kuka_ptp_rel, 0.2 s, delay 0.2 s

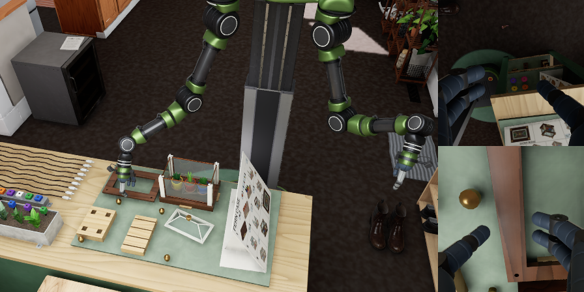R joints 46 20 56 36 -51 117, 492 -569 888, 0 0 -100, -100 0 0, 48, tips 0 -33 145, 12 32 147, -12 32 147. L joints 51 18 107 37 -103 131, 435 558 1174, 0 0 -100, 97 -24 0, 59, tips 0 39 145, 12 -38 147, -12 -38 147. Torso joints 825. Base. Camera 1560 82 2301, -71 -15 -69, -21 98 1

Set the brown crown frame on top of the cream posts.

R: PTP_REL {A1 -0.04, A2 1.47, A3 -4.45, A4 1.70, A5 2.35, A6 -2.49}
L: GRIP(59.9)
